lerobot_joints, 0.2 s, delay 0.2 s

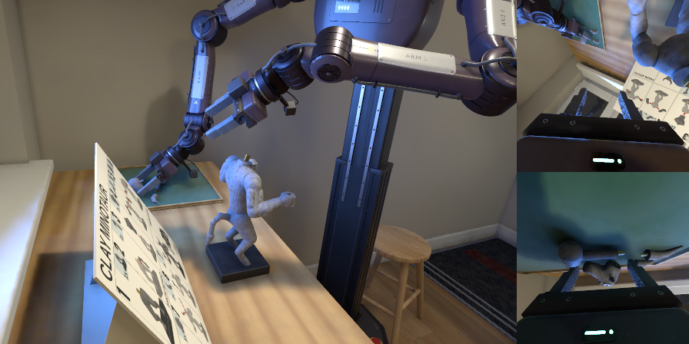R joints 39 55 -120 67 29 -37 -61, 432 -493 24, 68 -36 -64, 46 89 0, 91. L joints 41 23 -63 97 -40 -24 91, 487 -139 303, 30 -73 -62, 58 65 -49, 59. Torso joints 946. Base. Camera 1006 368 474, -76 -55 -36, -61 79 8
{"right_j1.pos": 38.8, "right_j2.pos": 54.7, "right_j3.pos": -119.8, "right_j4.pos": 67.1, "right_j5.pos": 29.0, "right_j6.pos": -36.9, "right_j7.pos": -60.6, "right_grip.pos": 82, "left_j1.pos": 41.1, "left_j2.pos": 22.5, "left_j3.pos": -62.6, "left_j4.pos": 96.7, "left_j5.pos": -39.9, "left_j6.pos": -24.5, "left_j7.pos": 91.3, "left_grip.pos": 54, "t1.pos": 945.7, "forward.pos": 0.0, "left.pos": 0.0, "turn_left.pos": 0.0}

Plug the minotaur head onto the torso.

{"right_j1.pos": 38.8, "right_j2.pos": 54.7, "right_j3.pos": -119.6, "right_j4.pos": 67.0, "right_j5.pos": 28.6, "right_j6.pos": -36.7, "right_j7.pos": -60.4, "right_grip.pos": 46, "left_j1.pos": 41.1, "left_j2.pos": 22.5, "left_j3.pos": -62.6, "left_j4.pos": 96.7, "left_j5.pos": -39.8, "left_j6.pos": -24.5, "left_j7.pos": 91.3, "left_grip.pos": 54, "t1.pos": 945.7, "forward.pos": -0.1, "left.pos": -0.1, "turn_left.pos": 0.0}
